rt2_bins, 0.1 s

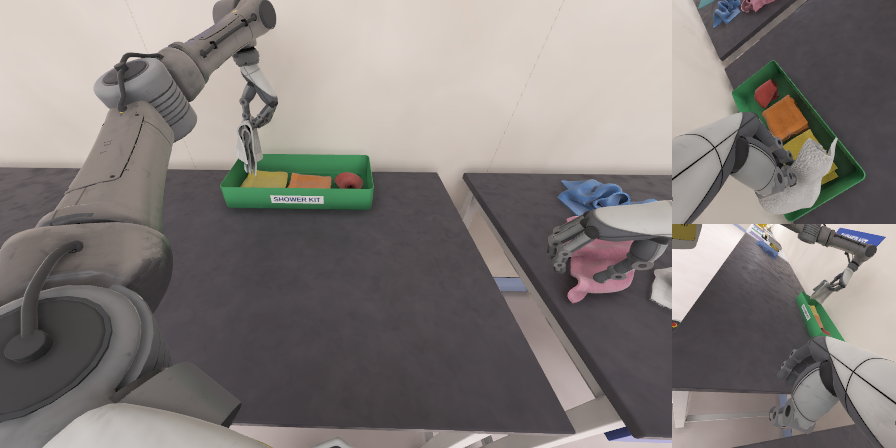R 569 -200 146, 1 0 -100, 3 100 0, 40, tips 14 23 134, 25 79 135, 6 79 135, -11 80 131. L 659 603 227, -24 43 -87, -40 77 50, 1, tips 16 -36 135, 26 -53 135, 7 -53 137, -12 -52 132. Base. Head 29 41. Camera 130 41 493, 66 36 -66, 48 -88 0

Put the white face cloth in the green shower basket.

0 128 128 128 128 128 128 157 128 128 128 128 128 128 128 128 128 128 128 128 131 129 120 128 128 128 255 128 128 128 128 128 128 128 128 128 128 128 128 128 128 128 128 128
